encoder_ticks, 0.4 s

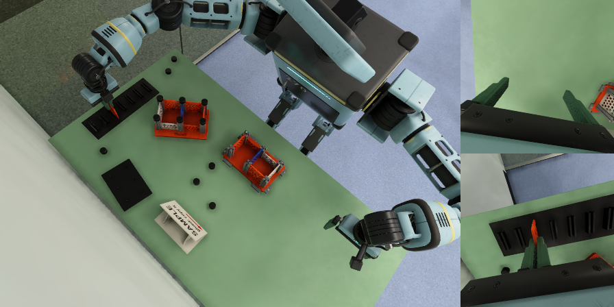R joints 128 49 -117 52 -73 80 -90, 606 -513 62, -1 0 -100, -100 0 1, 3. L joints 128 73 -89 113 97 -99 41, 439 385 152, 0 0 -100, 0 -100 0, 110. Torso joints 396. Base. Camera 799 163 1028, -34 -21 -91, -67 74 8
3505,2602,716,2640,1220,2957,1027,3,3502,2878,1035,3337,3152,927,2514,110,396,0,0,2048

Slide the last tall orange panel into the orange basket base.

3526,2605,719,2646,1216,2979,1031,0,3502,2879,1035,3338,3152,927,2514,110,396,0,0,2048
